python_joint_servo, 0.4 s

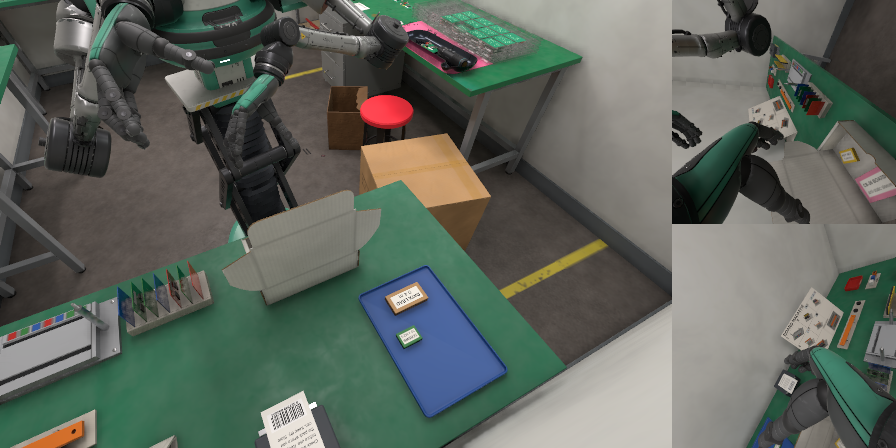R joints 45 34 -19 138 10 -115 130, 482 -219 487, 86 34 -38, 26 -93 -25, 96, tips 15 -12 123, 21 106 124, 4 106 125, -13 107 122, -28 104 102. L joints 55 30 -66 128 39 -65 -23, 386 -83 276, 65 -8 -75, 12 99 0, 96, tips 15 12 123, 21 -106 124, 4 -106 126, -12 -105 122, -28 -102 104. Torso joints 353. Base. Camera 903 -268 692, -53 35 -77, 58 81 -3
right.servo_j([0.786, 0.591, -0.333, 2.401, 0.168, -2.008, 2.275])
right.gripper.move(0.096)
right.move_thumb(0.015, -0.012, 0.123)
right.move_index(0.021, 0.106, 0.124)
right.move_middle(0.004, 0.106, 0.125)
right.move_ring(-0.013, 0.107, 0.122)
right.move_little(-0.028, 0.104, 0.102)
left.servo_j([0.964, 0.522, -1.156, 2.237, 0.684, -1.139, -0.408])
left.gripper.move(0.096)
left.move_thumb(0.015, 0.012, 0.123)
left.move_index(0.021, -0.106, 0.124)
left.move_middle(0.004, -0.106, 0.126)
left.move_ring(-0.012, -0.105, 0.122)
left.move_little(-0.028, -0.102, 0.104)
torso.move(0.353)
base.move(0.000, 0.000, 0.000)

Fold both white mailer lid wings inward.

right.servo_j([0.619, 0.656, -0.244, 2.421, 0.237, -1.824, 2.202])
right.gripper.move(0.093)
right.move_thumb(0.015, -0.008, 0.124)
right.move_index(0.021, 0.100, 0.125)
right.move_middle(0.004, 0.101, 0.125)
right.move_ring(-0.013, 0.101, 0.122)
right.move_little(-0.028, 0.100, 0.104)
left.servo_j([0.914, 0.614, -1.060, 2.221, 0.788, -1.083, -0.354])
left.gripper.move(0.095)
left.move_thumb(0.015, 0.008, 0.124)
left.move_index(0.021, -0.101, 0.126)
left.move_middle(0.004, -0.100, 0.126)
left.move_ring(-0.013, -0.101, 0.122)
left.move_little(-0.028, -0.101, 0.104)
